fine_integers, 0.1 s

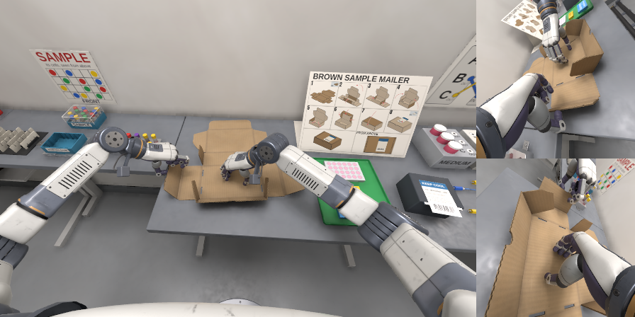R 525 36 17, 0 0 -100, 30 95 0, 52, tips 15 13 124, 21 81 125, 4 81 125, -12 81 121, -28 83 109. L 525 249 53, 5 -11 -99, -40 91 -12, 27, tips 16 -19 106, 16 -78 108, 6 -44 74, -10 -40 66, -22 -39 60. Base. Head 3 50. Camera 123 5 620, 64 4 -77, 6 -100 0
52463,3648,1726,4722,31023,55,5241,1479,1319,12430,2098,8063,12492,382,8056,12518,-1219,8080,12119,-2777,8276,10923,52526,24934,5288,-6392,30390,-1847,2695,1587,-1860,10590,1601,-7751,10759,615,-4359,7443,-957,-4015,6578,-2161,-3909,5959,0,0,0,606,8778

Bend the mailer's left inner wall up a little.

52434,3362,365,4717,31093,54,3738,1389,1847,12435,2100,8072,12489,387,7882,12550,-1222,8061,12117,-2776,8281,10921,52732,24740,4889,-6419,30424,-1904,2671,1612,-1856,10554,1602,-7763,10764,615,-4352,7470,-958,-4016,6584,-2150,-3903,5962,0,-5,3,608,8778
